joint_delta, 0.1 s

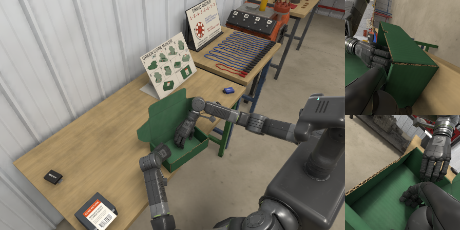R joints 61 13 -43 63 76 -85 -63, 554 -44 818, 1 1 -100, -9 100 1, 59, tips 18 10 124, 22 84 126, 4 84 126, -12 86 122, -28 88 110. L joints 45 31 -35 89 71 -63 -80, 580 126 831, 58 -8 -81, 12 99 -2, 24, tips 15 -27 125, 21 -66 125, 4 -66 125, -12 -67 121, -28 -69 109. Torso joints 248. Base. Camera 58 548 1796, 50 -50 -71, -71 -71 0

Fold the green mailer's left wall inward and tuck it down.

R491513506550470523601497t504503500i499499499m500500499r500500500 L567500504508525422564501t500500500i500501500m500499500r500500500l500500500 B500500500
